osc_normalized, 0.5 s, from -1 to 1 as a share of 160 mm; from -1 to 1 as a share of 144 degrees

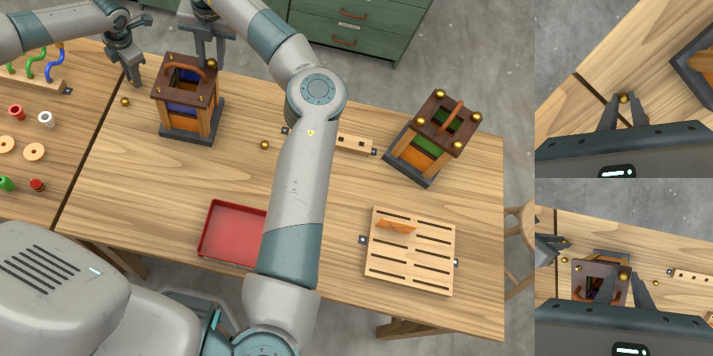R 721 26 209, 0 0 -100, 4 -100 0, 34. L 744 278 15, 0 0 -100, -55 -83 0, 24. Base. Camera 74 -196 1053, 41 2 -91, 22 -97 8

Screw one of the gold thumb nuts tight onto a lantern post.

[0.000, 0.001, 0.000, 0.000, 0.001, -0.149, 1.00, 0.000, 0.000, 0.000, 0.000, 0.000, 0.000, 1.00, 0.000, 0.000, 0.000]
